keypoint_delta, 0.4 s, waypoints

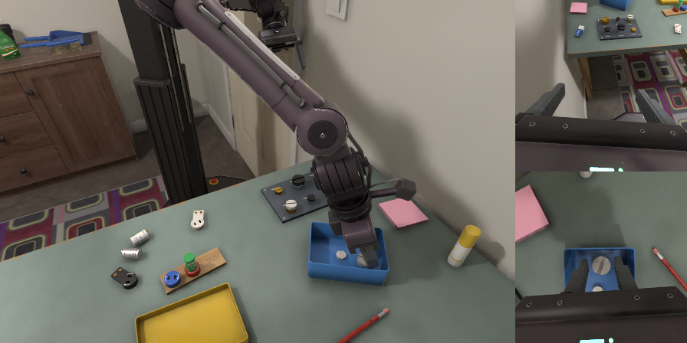R 187 505 363, 38 92 -4, -10 0 -100, 39. L 63 373 939, 19 66 -73, -97 4 -22, 110. Camera 548, -3 64 77, 100 5 0

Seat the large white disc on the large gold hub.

R501498497494502509498502499 L500500500
